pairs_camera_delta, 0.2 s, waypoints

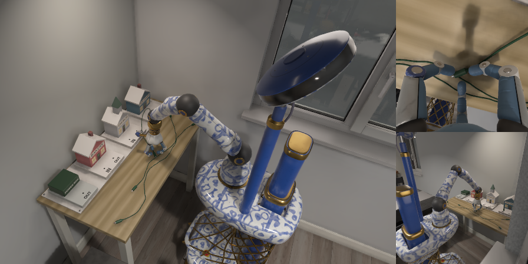R -248 115 1685, -12 77 62, 58 -46 67, 31, tips 0 -23 133, 20 11 133, -21 12 134. Base. Camera 1277, 9 -72 -68

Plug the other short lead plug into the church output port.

position x=+0 y=-8 z=-3 rotation rx=-4.9 ry=-6.7 rz=-3.1 grip=-1 thumb thumb_x=+0 thumb_y=+0 thumb_z=+0 index index_x=+0 index_y=+0 index_z=-1 middle middle_x=+2 middle_y=-1 middle_z=-1 | base forward=+0 left=+0 turn_left=+0.0
